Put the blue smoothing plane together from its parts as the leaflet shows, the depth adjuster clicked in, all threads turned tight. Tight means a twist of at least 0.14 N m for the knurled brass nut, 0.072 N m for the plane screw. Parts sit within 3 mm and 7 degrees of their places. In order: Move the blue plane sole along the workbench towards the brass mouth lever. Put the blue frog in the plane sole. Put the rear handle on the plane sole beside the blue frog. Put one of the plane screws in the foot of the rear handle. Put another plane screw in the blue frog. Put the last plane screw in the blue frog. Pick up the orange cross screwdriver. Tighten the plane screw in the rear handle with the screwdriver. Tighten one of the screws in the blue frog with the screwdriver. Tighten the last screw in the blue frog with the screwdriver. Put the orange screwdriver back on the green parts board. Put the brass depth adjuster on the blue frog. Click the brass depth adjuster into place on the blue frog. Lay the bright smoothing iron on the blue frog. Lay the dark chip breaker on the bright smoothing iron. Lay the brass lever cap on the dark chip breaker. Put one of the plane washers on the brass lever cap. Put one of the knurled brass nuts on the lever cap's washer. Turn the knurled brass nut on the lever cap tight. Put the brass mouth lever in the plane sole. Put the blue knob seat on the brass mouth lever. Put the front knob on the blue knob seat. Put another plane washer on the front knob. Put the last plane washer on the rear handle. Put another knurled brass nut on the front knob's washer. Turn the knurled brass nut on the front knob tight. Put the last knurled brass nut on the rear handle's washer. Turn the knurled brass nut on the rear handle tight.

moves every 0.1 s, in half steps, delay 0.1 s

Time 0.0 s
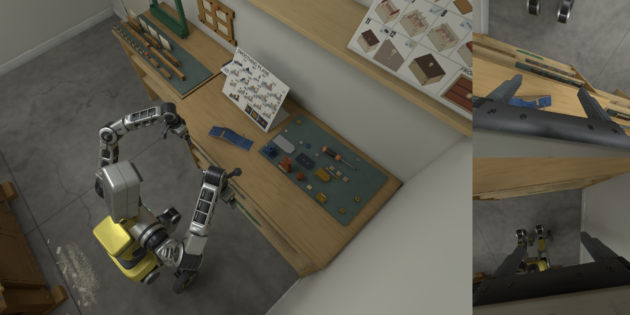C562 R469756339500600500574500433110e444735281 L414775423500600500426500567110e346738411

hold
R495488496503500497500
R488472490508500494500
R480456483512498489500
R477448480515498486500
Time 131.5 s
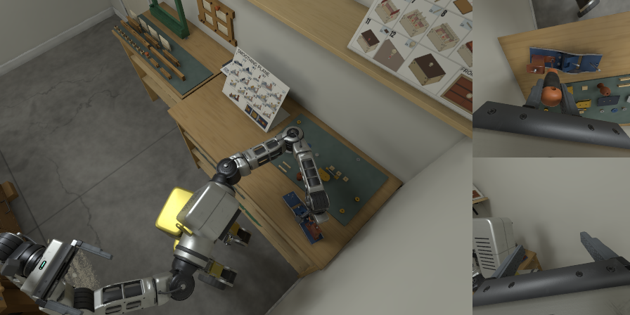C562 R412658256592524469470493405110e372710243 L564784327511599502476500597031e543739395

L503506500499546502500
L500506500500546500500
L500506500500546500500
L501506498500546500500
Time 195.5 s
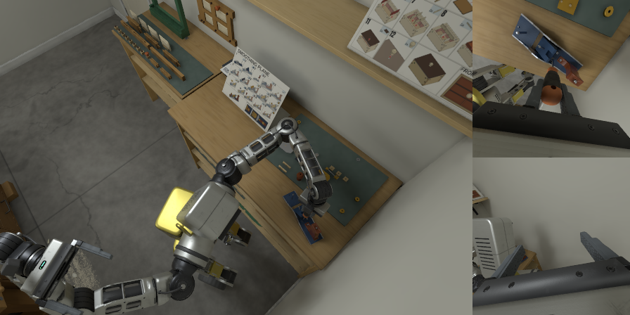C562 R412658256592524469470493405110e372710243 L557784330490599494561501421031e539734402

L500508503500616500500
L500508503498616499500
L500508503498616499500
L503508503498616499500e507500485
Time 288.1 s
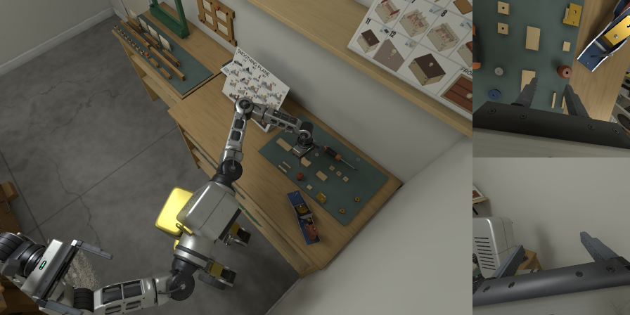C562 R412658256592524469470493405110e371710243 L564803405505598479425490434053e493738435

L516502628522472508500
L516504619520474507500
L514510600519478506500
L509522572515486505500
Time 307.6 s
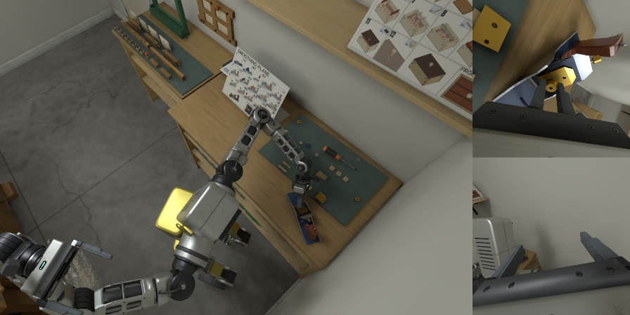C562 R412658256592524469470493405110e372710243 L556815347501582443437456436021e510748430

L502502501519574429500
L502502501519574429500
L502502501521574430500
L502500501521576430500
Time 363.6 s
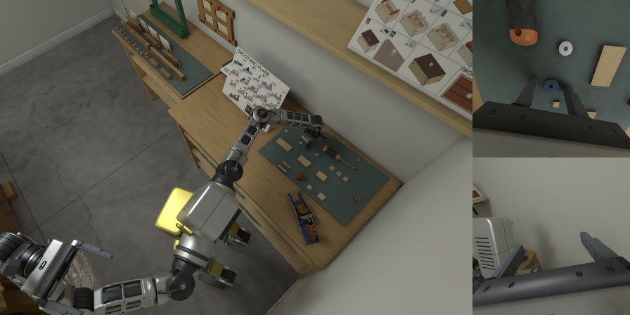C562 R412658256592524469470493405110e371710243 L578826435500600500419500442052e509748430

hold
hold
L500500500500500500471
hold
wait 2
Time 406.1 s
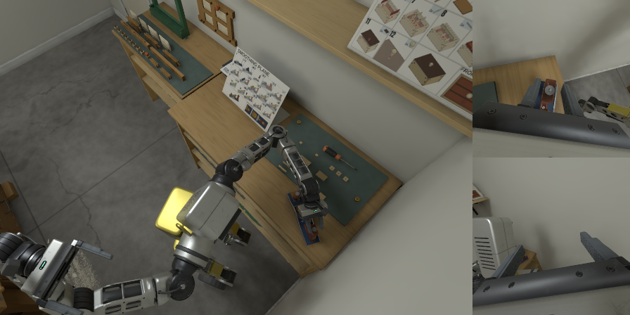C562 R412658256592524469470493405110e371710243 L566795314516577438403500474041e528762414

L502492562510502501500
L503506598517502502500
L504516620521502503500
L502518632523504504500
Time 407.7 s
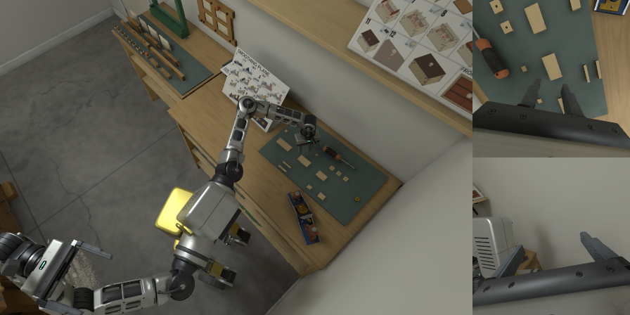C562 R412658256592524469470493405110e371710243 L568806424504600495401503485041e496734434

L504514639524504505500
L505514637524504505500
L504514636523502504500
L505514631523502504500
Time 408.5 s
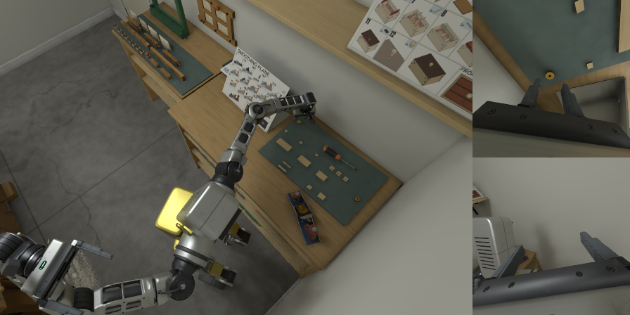C562 R412658256592524469470493405110e371710243 L568812474497597523401500490041e506744431

L503520505
hold
hold
hold
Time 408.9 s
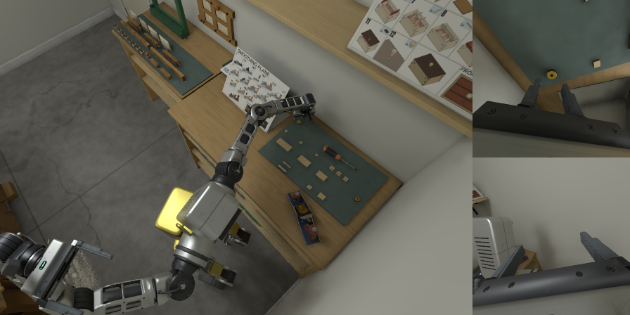C562 R412658256592524469470493405110e371710243 L569815474497597524401500489041e507745431

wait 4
L500510500
L500520500
L500534500
L502542501
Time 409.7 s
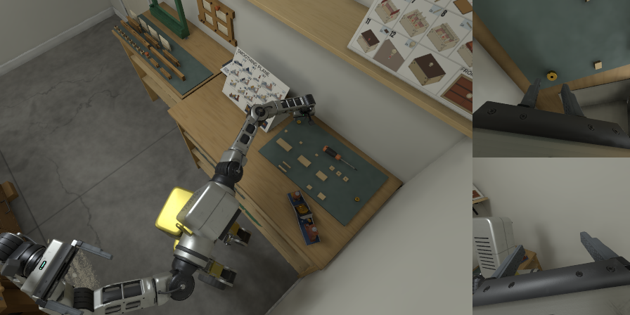C562 R412658256592524469470493405110e371710243 L569818474497597524401500489041e508746431

L502538501
L500526500
hold
L500502500
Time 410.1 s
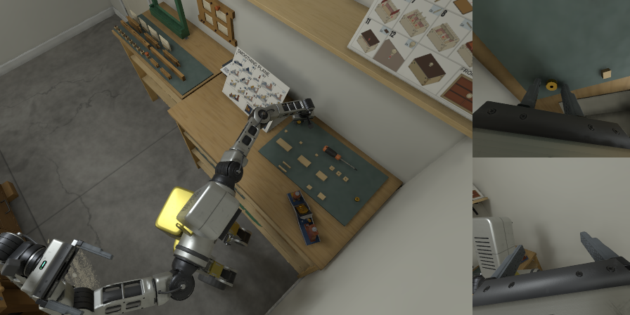C562 R412658256592524469470493405110e371710243 L569825474497597524401500489041e509749430

hold
hold
L500500500500500500472
hold
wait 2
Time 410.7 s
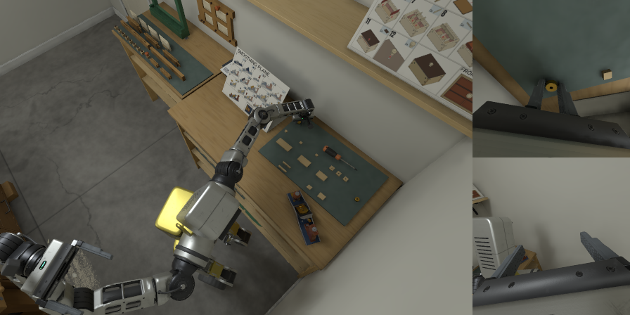C562 R412658256592524469470493405110e371710243 L569825474497597524401500489020e509749430

hold
hold
L501490498500500500490
L500478494500498500500
L495474475497486497500
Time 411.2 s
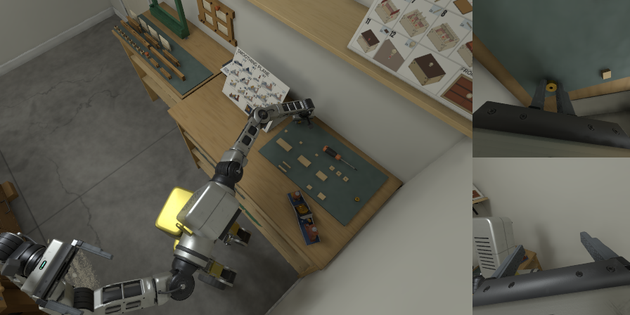C562 R412658256592524469470493405110e371710243 L569823474497597524401500489020e509748430

L492478448495470496500
L487478414492452493500
L485476386491436492500
L481474372491428492500e471468509
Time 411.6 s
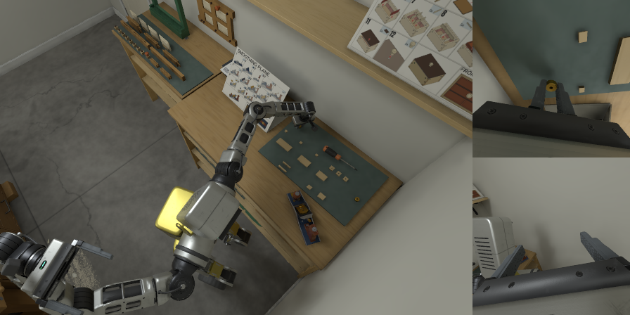C562 R412658256592524469470493405110e371710243 L567817457495598518410504456020e503739433

L481474367490424494500e475482507
L480474364490422496500e483488504
L480474364491422498500
L480474364492422501500
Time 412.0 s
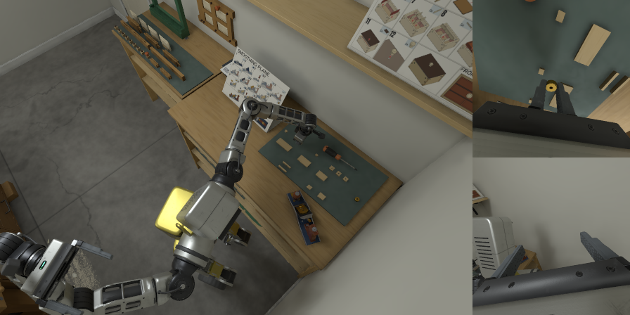C562 R412658256592524469470493405110e371710243 L562812428492599508448503414020e499736434

L482472365493422502500
L482472365493424505500
L480474364493424505500
L482474362493422508500
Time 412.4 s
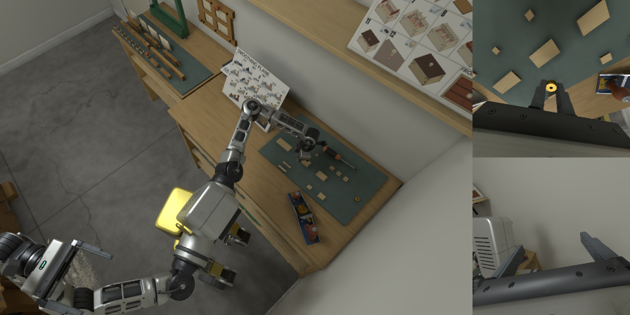C562 R412658256592524469470493405110e371710243 L558806398488599497503498400020e502739433

L482472365494422510500
L484474369497424513500
L483476376497430513500
L486484400498444511500
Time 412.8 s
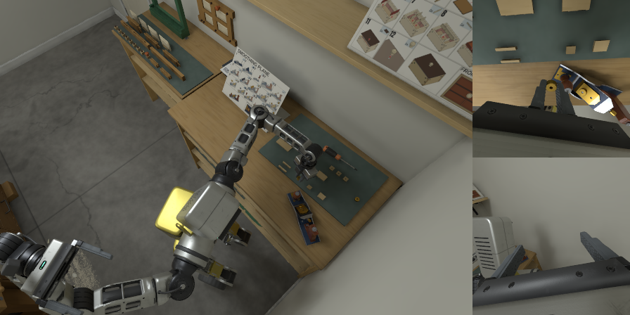C562 R412658256592524469470493405110e371710243 L554800370484598487556497417020e512748428

L490494433499460510500
L496508465499478504500
L499518489
L498514499
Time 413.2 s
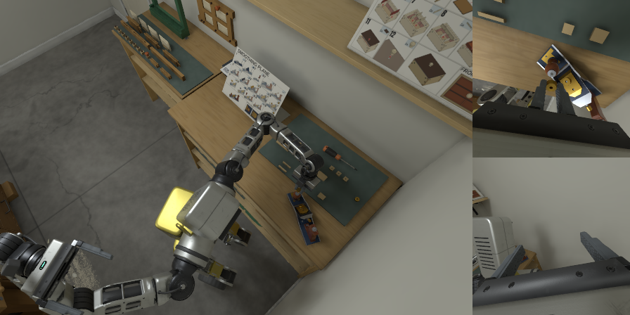C562 R412658256592524469470493405110e371710243 L553801361483597483570500429020e516753425

hold
hold
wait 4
L500504500
L500506500
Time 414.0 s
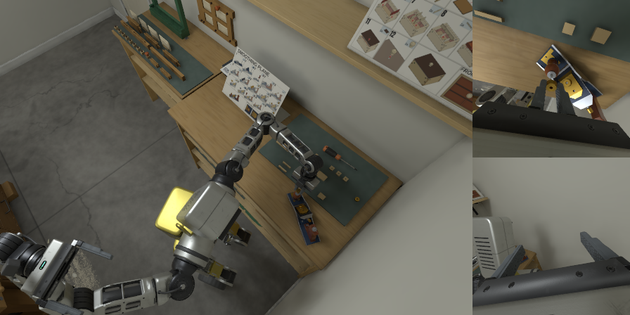C562 R412658256592524469470493405110e371710243 L553802361483597483570500429020e516753426

L500510500
L500514500
L500516500
L500516500
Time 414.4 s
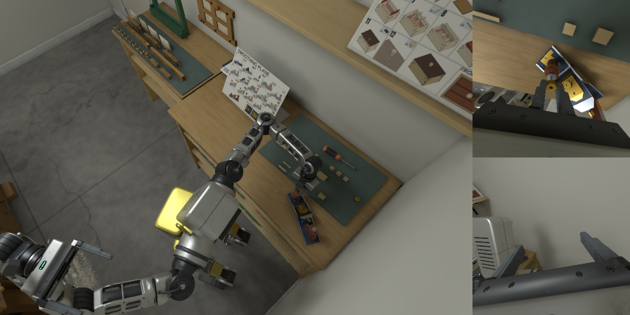C562 R412658256592524469470493405110e371710243 L553805361483597483570500429020e516753426

L500516500
L500514500
L500510500
L499508502
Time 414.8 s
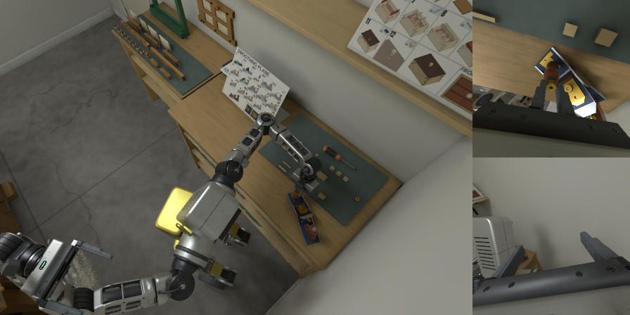C562 R412658256592524469470493405110e371710243 L553808361483597483570500429020e516754426

hold
hold
L500504500522486484510
L500506500539472467500
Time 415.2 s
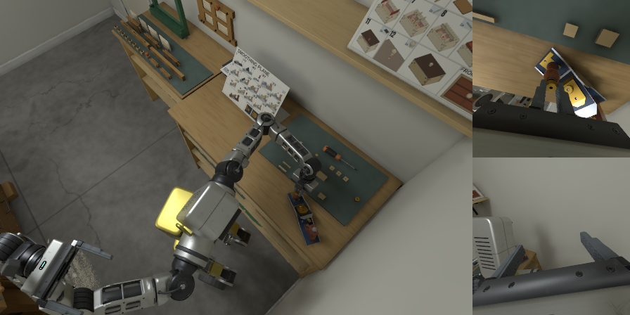C562 R412658256592524469470493405110e371710243 L553808361488599488573501432020e516754425

L500506500529460475500
L501500498511448491500
L502498501501432498500
L500500500500424500500
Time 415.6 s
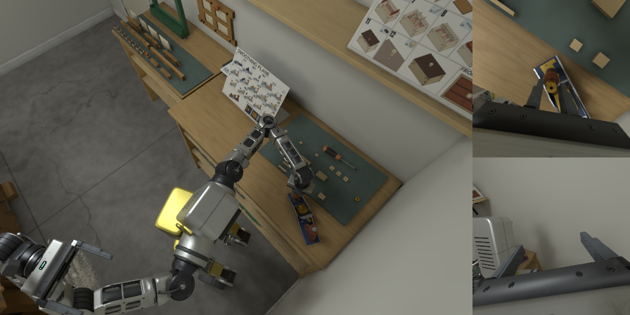C562 R412658256592524469470493405110e371710243 L553809361500600500594500465030e518756424

L500500500500430500500
L500500500500442500500
L500500500500466500500
hold
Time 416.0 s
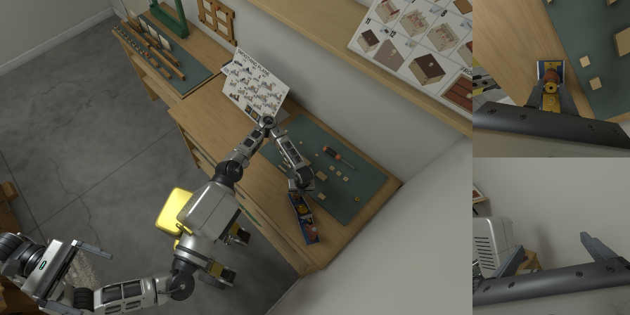C562 R412658256592524469470493405110e371710243 L553809361500600500600500506030e518756424

hold
L500500500499530502486e499490504
L500500500499562502500
L500500500500586500500
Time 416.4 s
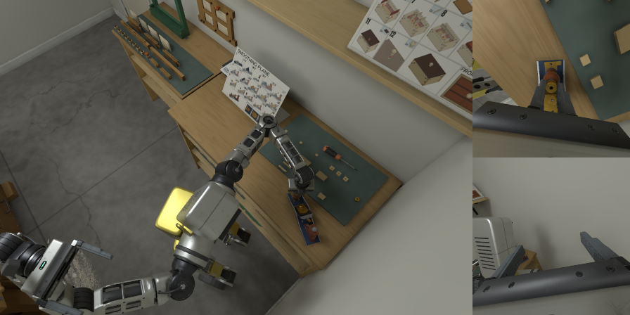C562 R412658256592524469470493405110e371710244 L553809361500600500599500484020e518755424

L500500500500602500500
L500500500500608500500
L500500500500610500495
L500500500500610500500
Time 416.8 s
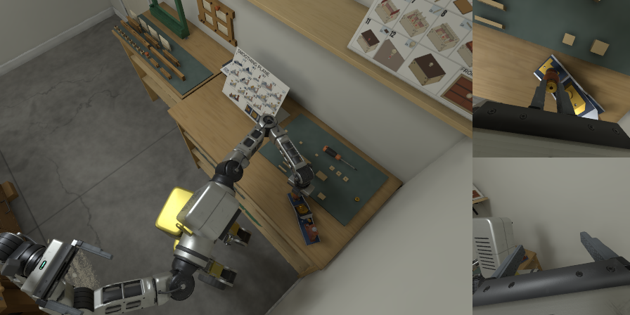C562 R412658256592524469470493405110e371710244 L553809361500600500558500419020e518755424

L500500500500610500500
L500500500500610500500
L500500500500612500500
L500500500500612500500
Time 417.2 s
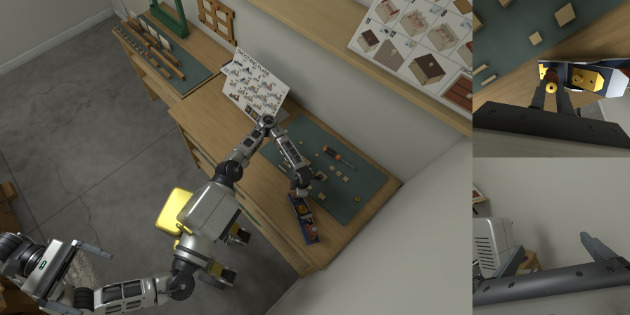C562 R412658256592524469470493405110e371710244 L553809361500600500479500402020e518755424

L500500500499610502500
L500500500499610502500
L500500500500610500500
L500500500500610500500
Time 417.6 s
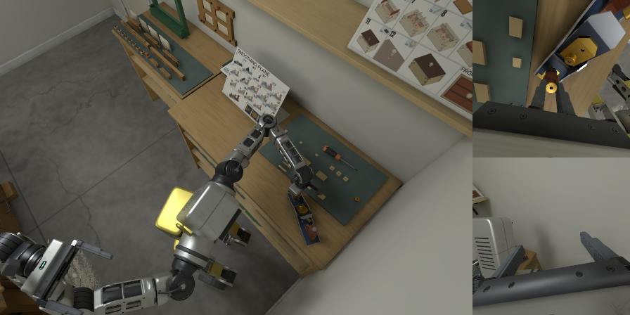C562 R412658256592524469470493405110e371710244 L553809361500600500414500449020e518755424

L500500500500610500500
L500500500500610500500
L500500500500610500500
L500500500502610501500
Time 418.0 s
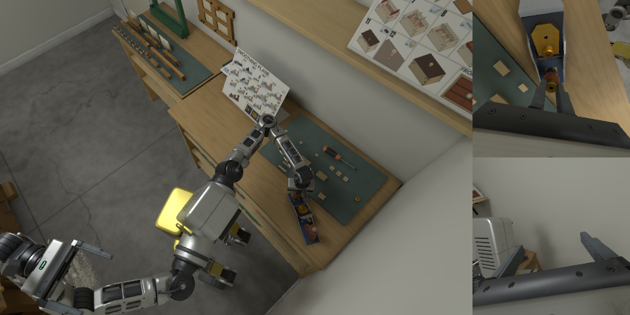C562 R412658256592524469470493405110e371710244 L553809361500600500404501529020e518755424

L500500500502612501500e503494500
L500500500499612502500
L500500500499610502500
L500500500500610500500
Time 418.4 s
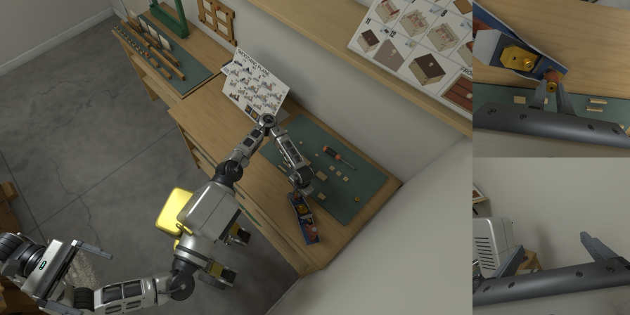C562 R412658256592524469470493405110e371710244 L553809361500600500457500590020e518754424

L500500500500610500500
L500500500500610500500
L500500500500608500500
L500500500500594500500
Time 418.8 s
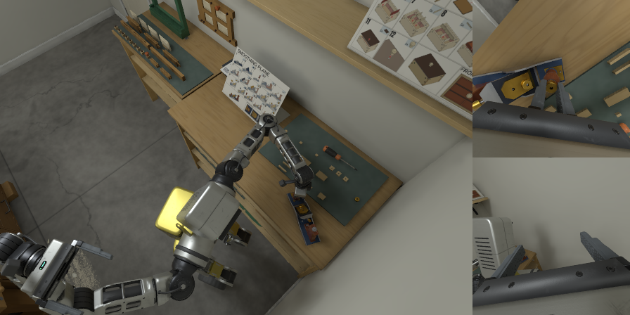C562 R412658256592524469470493405110e371710244 L553809361500600500537500593020e518754424

L500500500502574501500
L500500500500542500500
L500500500500514500500
hold
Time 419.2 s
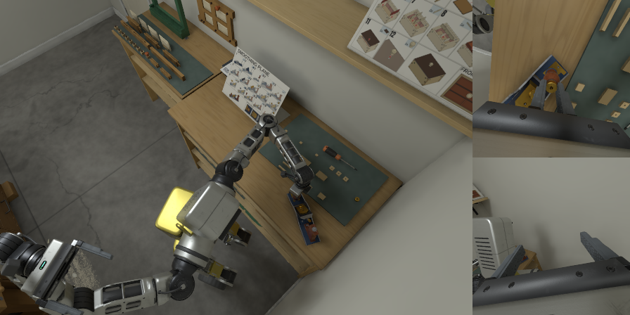C562 R412658256592524469470493405110e371710244 L553809361500600500567500575020e518755424

hold
L500500500500470500510
L500500500500438500509
L500500500500414500500
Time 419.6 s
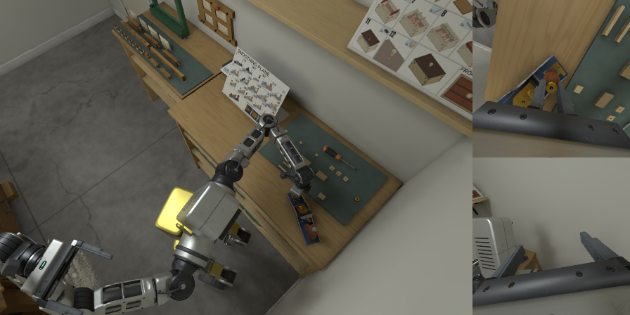C562 R412658256592524469470493405110e371710244 L553809361500600500548500587029e518755424

L500500500500400500500
L500500500500392500500
L500500500500390500500
L500500500500390500500
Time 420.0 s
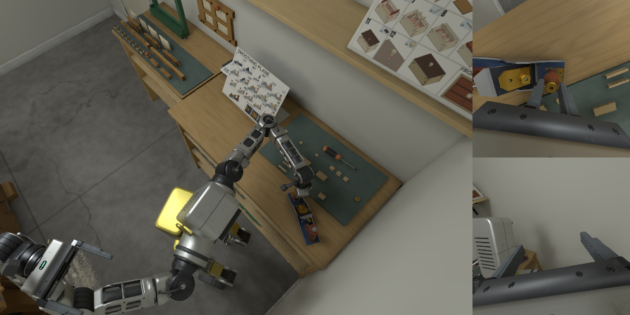C562 R412658256592524469470493405110e371710244 L553809361500600500472500596029e518755424

L500500500500390500500
L500500500500390500500
L500500500501388498500e501496498
L500500500501388498500
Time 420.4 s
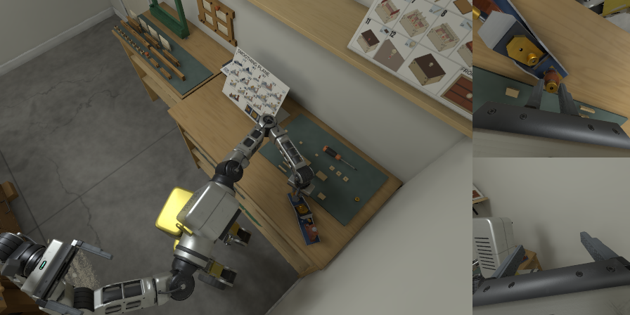C562 R412658256592524469470493405110e371710243 L553809361500600500410500544029e518755424

L500500500500390500500
L500500500500390500500
L500498500500390500500
L500500500500390500500
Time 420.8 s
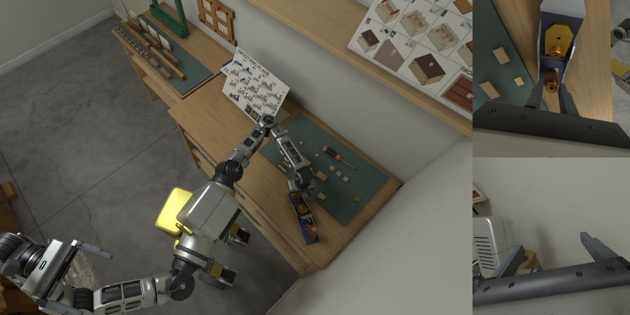C562 R412658256592524469470493405110e371710243 L553809361500600500407500464029e518755424

L499500502500390500500
L500500500501390498500
L500500500501390498500
L500500500500390500500
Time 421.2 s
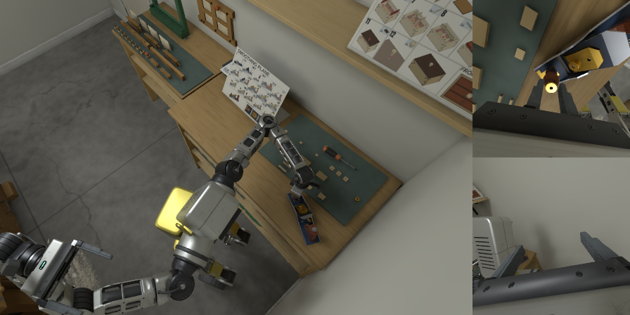C562 R412658256592524469470493405110e371710243 L553809361500600500464500407029e518756424

L500500500500390500500
L500500500500390500500
L500500500500390500500e500492503
L500500500500390500500
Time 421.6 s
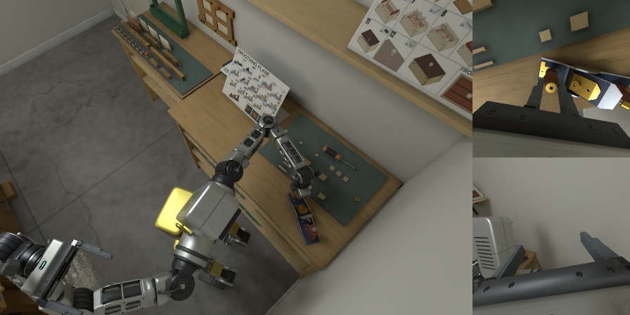C562 R412658256592524469470493405110e371710243 L553809361500600500544500410029e518755424

L500498500501390498500
L500500500501390498500
L500500500500392500500
L500500500500406500500
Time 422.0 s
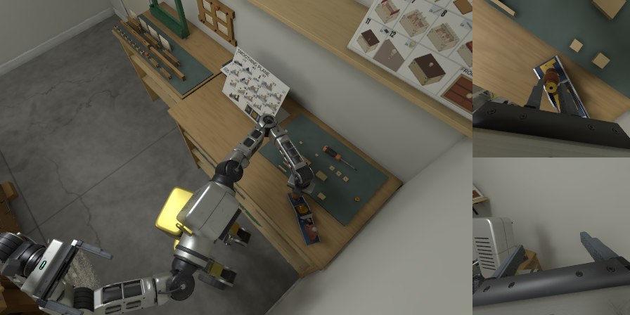C562 R412658256592524469470493405110e371710244 L553809361500600500596500471029e518755424

L500500500500426500500
L500502500500458500500
hold
L500500500
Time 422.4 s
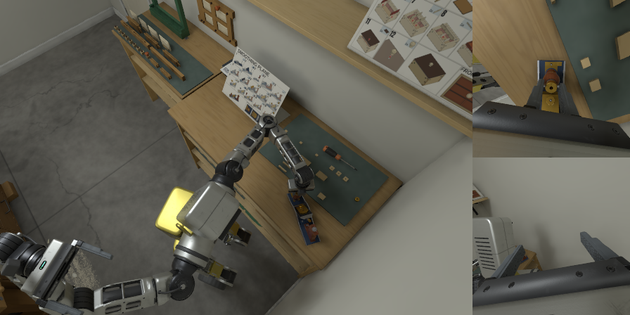C562 R412658256592524469470493405110e371710244 L553809361500600500600500506029e518756424

hold
L500500500500506500487
L500500500500528500500
L500500500500558500500
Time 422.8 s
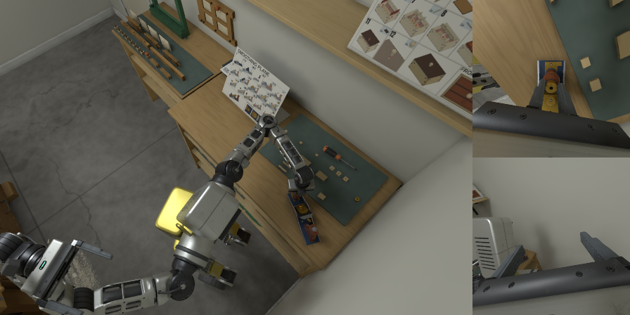C562 R412658256592524469470493405110e371710243 L553809361500600500600500497021e518756424

L500500500500584500500
L500500500500602500500
L500500500500608500494
L500500500500610500500
